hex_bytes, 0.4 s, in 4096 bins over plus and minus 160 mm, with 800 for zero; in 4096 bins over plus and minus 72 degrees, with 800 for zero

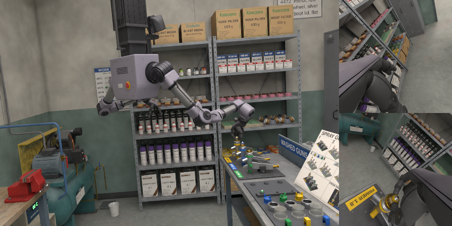R 415 441 1780, 1 100 -2, -35 3 93, 7, tips 15 30 108, 22 60 110, 5 45 63, -12 43 56, -28 41 51. L -143 300 2237, 0 100 0, -76 0 -65, 96, tips 15 12 123, 26 -105 124, 5 -106 125, -16 -106 122, -40 -102 103. Base. Camera 583, -1 13 99, 100 8 0

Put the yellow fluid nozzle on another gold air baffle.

8007E78107FC811A07FFF7F98487D88007BD7D2800800800800800800800800800800800800800800800000800800800800800800800800800800800800800800800800800800
